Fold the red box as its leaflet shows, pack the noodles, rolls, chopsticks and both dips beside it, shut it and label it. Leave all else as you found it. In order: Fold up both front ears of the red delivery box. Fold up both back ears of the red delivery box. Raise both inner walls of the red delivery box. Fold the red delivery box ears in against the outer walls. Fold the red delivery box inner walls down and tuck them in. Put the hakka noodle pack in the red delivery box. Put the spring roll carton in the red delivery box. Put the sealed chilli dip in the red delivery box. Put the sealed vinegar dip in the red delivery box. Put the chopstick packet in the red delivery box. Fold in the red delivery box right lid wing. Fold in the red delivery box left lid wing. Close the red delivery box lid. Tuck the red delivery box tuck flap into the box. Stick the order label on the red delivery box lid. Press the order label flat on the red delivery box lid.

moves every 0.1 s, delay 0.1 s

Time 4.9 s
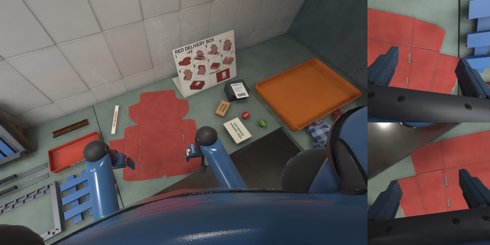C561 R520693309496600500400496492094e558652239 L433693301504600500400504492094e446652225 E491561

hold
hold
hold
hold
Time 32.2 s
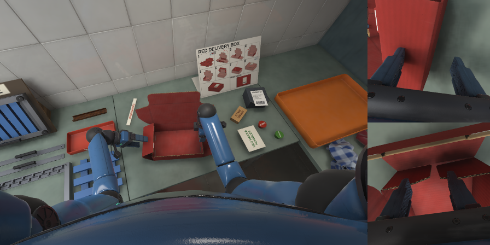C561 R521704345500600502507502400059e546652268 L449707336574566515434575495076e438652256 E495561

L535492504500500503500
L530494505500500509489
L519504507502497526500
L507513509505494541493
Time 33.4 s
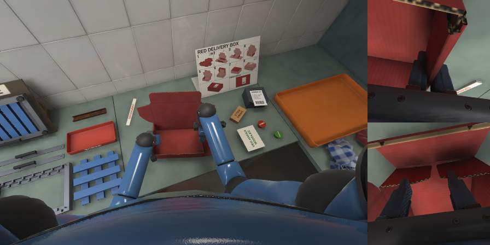C560 R520704346499600502507502400059e545652270 L456715344498590544400500494013e442653241 E495561

hold
hold
hold
hold
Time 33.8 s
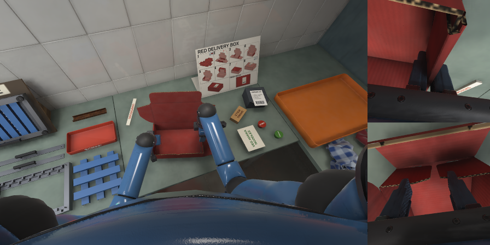C560 R521704346499600502507502400059e545652270 L457715344498590544400500494012e442653241 E495561

hold
hold
hold
R500481498499503501500
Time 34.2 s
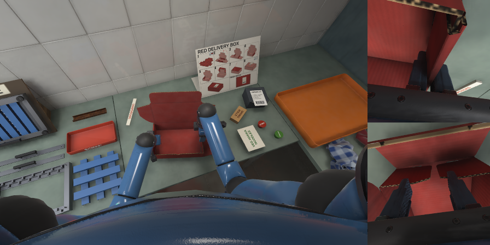C560 R521704346500600502507502400059e545652270 L457715344497590544400500494012e442653241 E495561

R501455495501508503500
R503449491506521508500
R508459486510534514528
R513470487509540516500
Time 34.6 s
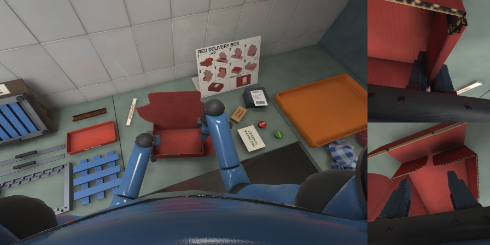C561 R523685340489599513475510404060e549653260 L457715343499590544400501494012e443653240 E495561

R516479492504542517500
R519488500498542518500
R522494505494541519500
R524496507492541520500
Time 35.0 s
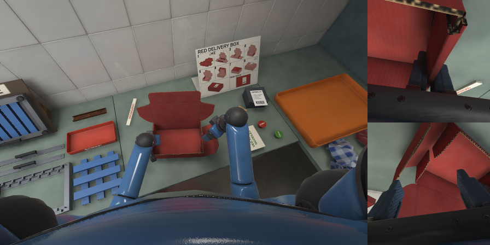C561 R532678338475594525421496438088e551653250 L457715343498590544400501494012e443653241 E495561

R526497507492540520500
R532505509491534520500
R538517511489527521500
R540530514488514519500
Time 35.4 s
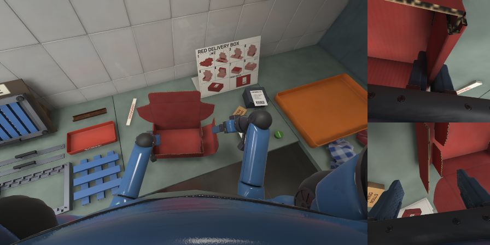C561 R549682341457586527410458491088e550653252 L457715344498590544400501494012e443653241 E495561

R537540515489501518500
R521545511491495517500
R503546506491494517500
R491540503492495515500
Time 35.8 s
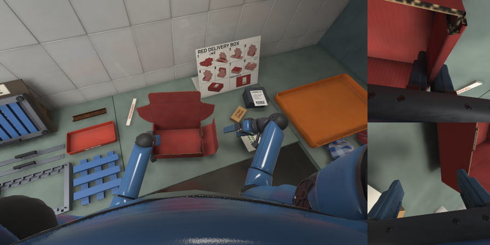C561 R557699344436575514424436493088e557652266 L456715343498590544400501494012e442653240 E495561

R478525501494496509500 L494517500
R466512499497497504500
R462507499498498503500
R462507500498499502488
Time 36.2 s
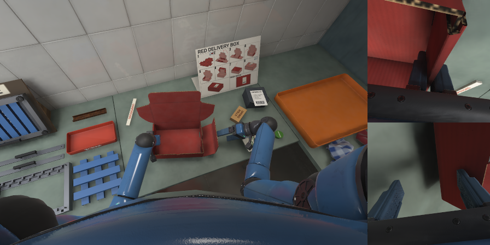C561 R545706343427568506431427494088e557652268 L457715343498590544400501494012e443653240 E495561

R462506500498499502500
R463503500498499502500
R463499500
R462496500500500499490
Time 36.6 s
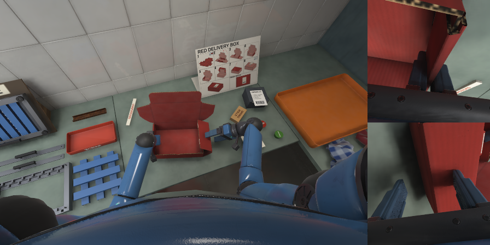C561 R529706342425566504434425495076e553652265 L456715343497590544400500494012e442653240 E495561

R463493500500500497500
R468495500501500491489
R480504505506503475500
R490513508510505462492
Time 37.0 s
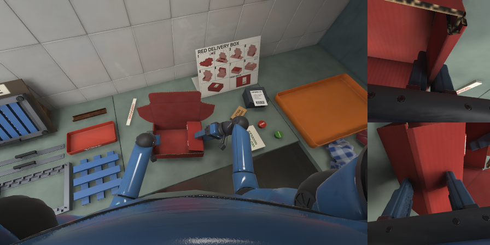C561 R517705342440580508420440494056e550653258 L456715343497590544400500494012e442653240 E495561

R494519510514506460500
R494524511516505462490
R501527513517503471460
R507531516517501486460
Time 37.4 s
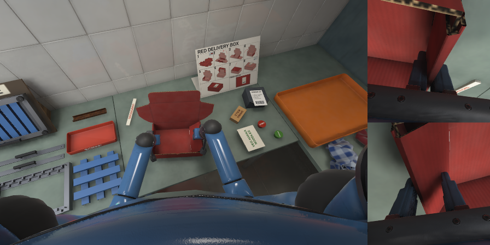C560 R518712346494594532400496493029e550653254 L456715344497590544400500493012e443653242 E495561

R506528513512500497500
R501519507505500500500
hold
hold
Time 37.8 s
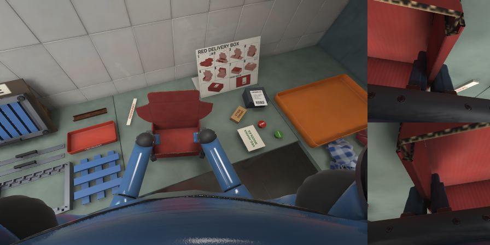C560 R521715349497590544400500492013e552653251 L456715345496590544400500492012e443653243 E495561

hold
hold
hold
hold
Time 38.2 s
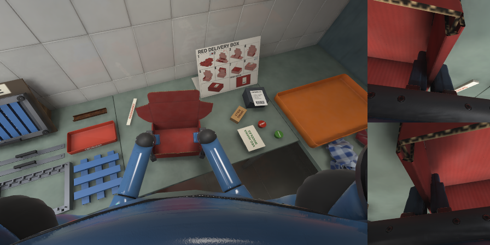C560 R521715349496590544400500492012e552653251 L456715345496590544400500492012e443653242 E495561

R499517504498500500516 L499517499497500499516
hold
L499516500
R500516504
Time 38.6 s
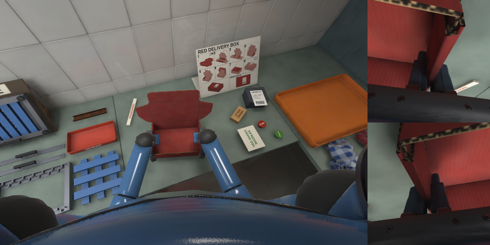C560 R520714348496590544400500492012e552653250 L456717343497590543400500492022e443653242 E495561

hold
R500506505500501500500
R501500500
L500500497
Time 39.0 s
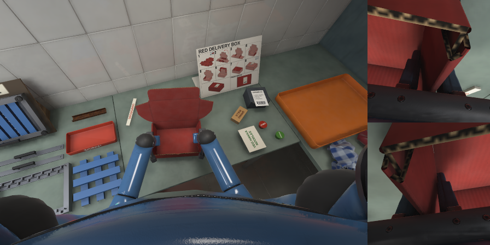C561 R520718347497591542400500493029e552653249 L456718342497591542400501492029e443653239 E495561

R502500498501500499500 L499500497501500501500
R506501498502500495500 L495501497502500505500
R509501498503500492500 L492501497502500508500
R508501497504500491500 L493502496502500509500
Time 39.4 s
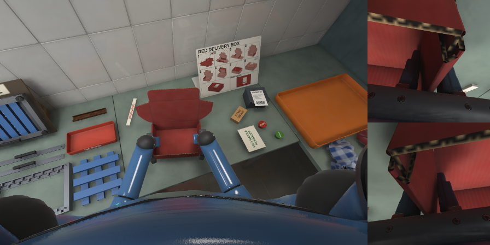C561 R522718347502589545400506493029e552653248 L455718341492590544400495492029e443653238 E495561

R506503496504500492500 L494503495502500509500
R505507497502500495500 L495507496
R504511499 L496511499501500502500
R504515500 L496515500
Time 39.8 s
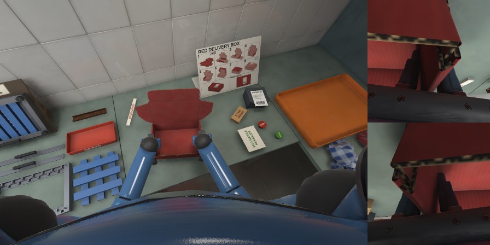C561 R523719347508588547401513493029e552653249 L454719342486588545401488492029e443653239 E495561

R504518501 L496519501
R504520502 L495521501
R504521503 L495521502
R505520503 L495521502
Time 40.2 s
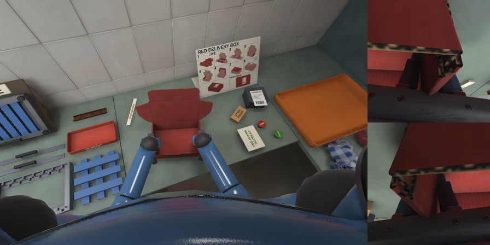C560 R523720349507588546401512493029e551653252 L454720344487589545401489493029e443653243 E495561

hold
R504519503503500498500
hold
hold
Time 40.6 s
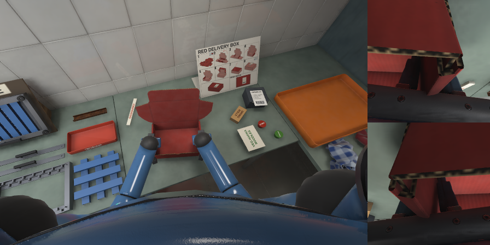C560 R523720349508589545401512493029e551653253 L454720343487589543401489493029e443653243 E495561

R500507505 L499507505
R495493505503500499500 L503494506
R494472500503500503500 L505473501503500498500
R497453491501501507500 L504453492501499494500
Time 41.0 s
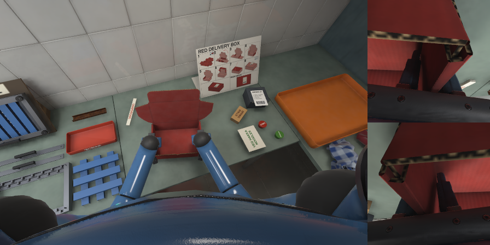C561 R522714346506589545401511492028e553653247 L455714340488589543401490493028e443653237 E495561

R499446483499501508500 L504445484500499492500
R502449483496499508472 L508448482499499491472
R520470492489495509500 L525469489495498492500
R539493502483490509500 L543492497492496494500
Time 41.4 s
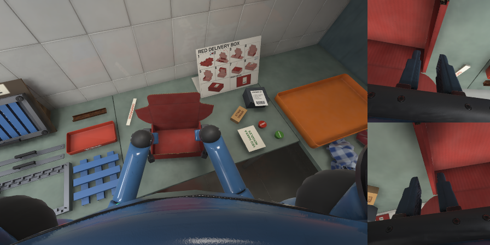C560 R525695342494593537401498490028e553653246 L461694336498591540400502491028e442653237 E495561

R551503509479486510500 L556502501490495495500
R559505509476484511500 L563503500488495494500
R556502506477486510500 L567501498487494493500
R544499503482489508500 L568500496488494493500
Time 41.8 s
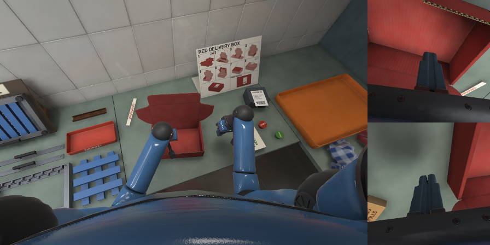C561 R548696343474597502407476474000e553652263 L487695334503597525402508481000e448653249 E495561

R527499500489492505500 L567500495488494493500
R511499499 L566500495488494492500
L559500496489495493500
L546500498491496495500
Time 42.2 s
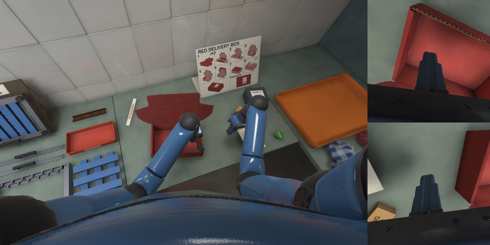C561 R555696344470595491410469470000e556651272 L514695333510599509405513471000e461649265 E495561

L529500499494498496500
L513499499
hold
hold
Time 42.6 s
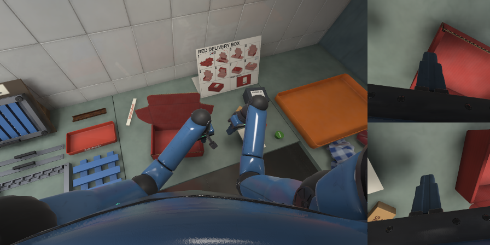C561 R555696344470595491410469470000e556651272 L522695333513599504406514468000e465647268 E495561

hold
hold
hold
R500501501499500500500
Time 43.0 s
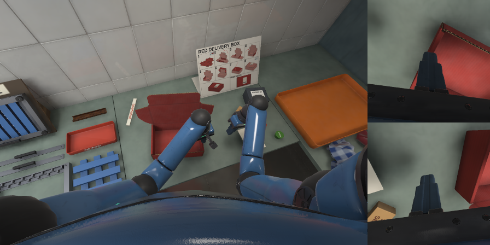C561 R555696344470595491410469470000e556651272 L522695333514599504406514468000e465647268 E495561

hold
hold
R500500499
hold
hold
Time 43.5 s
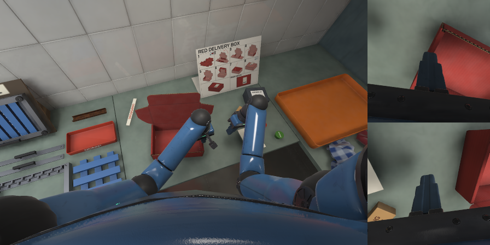C561 R555696344470595490410469470000e556650272 L522695333514599504406514469000e465647268 E495561

B500494500
B501485500
B501474500
L504501501 B502465499
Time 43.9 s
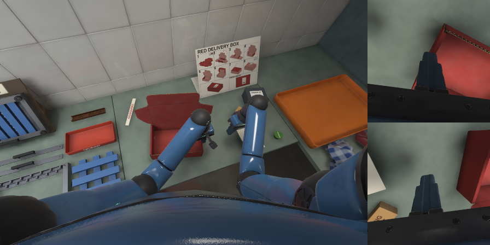C561 R556695344471595490410469470000e560651273 L523695333514599504406515469000e469647269 E495561

B502457499
B502452499
B502449499
B502449499
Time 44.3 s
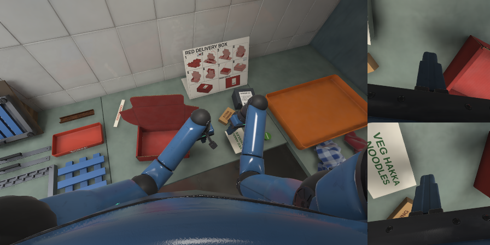C561 R555696344470595490410469470000e558650273 L522695333514599504406514469000e467647268 E495561

B502451499
B502455499
B502461499
B502469500
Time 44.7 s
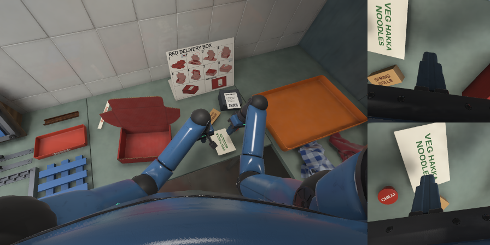C561 R555696344470595490410469470000e557650273 L522695333514599504406514469000e466647269 E495561

B501478500
R497499500 B500489500
hold
hold
